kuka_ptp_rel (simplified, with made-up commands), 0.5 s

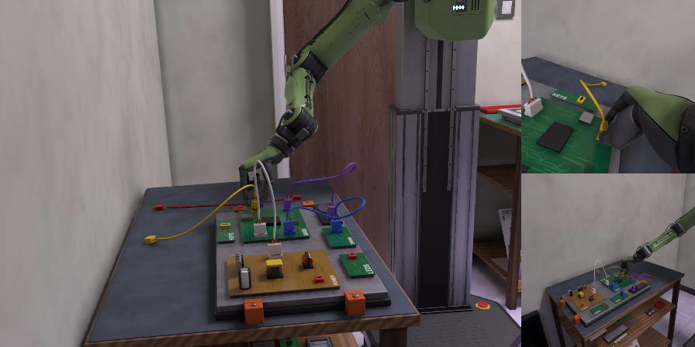R joints -13 48 82 -59 112, 386 -598 842, 32 -11 -94, -1 -99 11, 6, tips 15 32 124, 18 59 126, 7 45 62, -10 43 56. Torso joints 798. Base. Camera 1671 -613 1271, -96 3 -27, 4 100 -5

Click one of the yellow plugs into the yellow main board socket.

PTP_REL {A1 -5.37, A2 4.31, A3 5.55, A4 0.58, A5 10.30}
GRIP(0.0)
SET_thumb({thumb_x 1.0, thumb_y -0.6, thumb_z -0.1})
